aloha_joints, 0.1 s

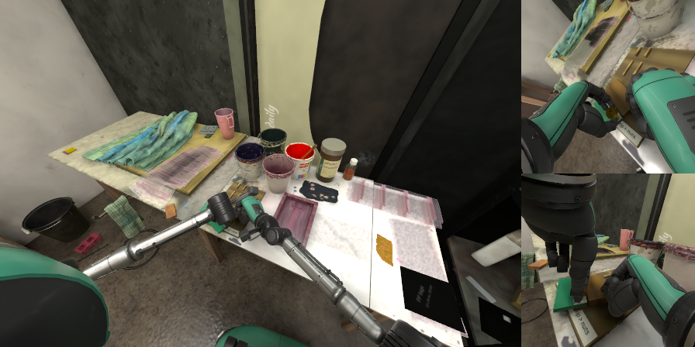R joints 33 -3 -60 61 65 -3 -12, 480 250 37, 11 72 -69, 78 37 51, 0, tips 21 44 80, 19 40 121, 6 44 75, -10 40 66, -22 38 60. L joints 16 45 -36 117 4 -96 94, 429 272 47, 1 -1 -100, -60 -80 0, 24, tips 15 -27 124, 23 -65 125, 6 -66 125, -10 -40 66, -21 -39 59. Torso joints 239. Base. Camera 138 24 596, 69 24 -69, 29 -96 -4
[0.280, 0.783, -0.630, 2.043, 0.069, -1.682, 1.637, 0.25, 0.015, -0.027, 0.124, 0.023, -0.065, 0.125, 0.006, -0.066, 0.125, -0.010, -0.040, 0.066, -0.021, -0.039, 0.059, 0.584, -0.051, -1.040, 1.069, 1.131, -0.054, -0.207, 0.00, 0.021, 0.044, 0.080, 0.019, 0.040, 0.121, 0.006, 0.044, 0.075, -0.010, 0.040, 0.066, -0.022, 0.038, 0.060, 0.239, 0.000, 0.000, 0.000]

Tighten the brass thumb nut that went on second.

[0.212, 1.032, -0.638, 2.133, 0.196, -1.278, 1.373, 0.06, 0.016, -0.043, 0.120, 0.022, -0.057, 0.123, 0.006, -0.059, 0.122, -0.010, -0.040, 0.063, -0.021, -0.039, 0.056, 0.594, -0.048, -1.061, 1.047, 1.144, -0.047, -0.209, 0.00, 0.021, 0.044, 0.080, 0.019, 0.038, 0.120, 0.006, 0.044, 0.075, -0.010, 0.040, 0.067, -0.022, 0.039, 0.061, 0.238, 0.000, 0.000, 0.000]
